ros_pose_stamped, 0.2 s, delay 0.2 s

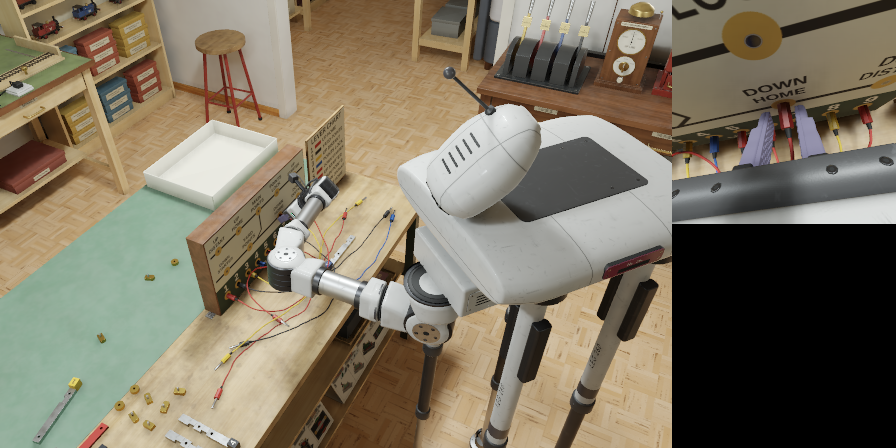R 377 -676 963, 44 -55 -71, -78 -63 1, 26. Base. Camera 716 708 2157, -26 -71 -66, -93 37 -3
pose: {position: {x: 0.3768, y: -0.6764, z: 0.9626}, orientation: {x: 0.835, y: -0.398, z: 0.341, w: 0.166}}
gripper: {position: 0.0256}
base: {forward: 0.0000, left: 0.0000, turn_left: 0.000}

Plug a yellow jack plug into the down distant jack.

pose: {position: {x: 0.3645, y: -0.6402, z: 0.9962}, orientation: {x: 0.844, y: -0.378, z: 0.346, w: 0.160}}
base: {forward: 0.0000, left: -0.0002, turn_left: 0.000}
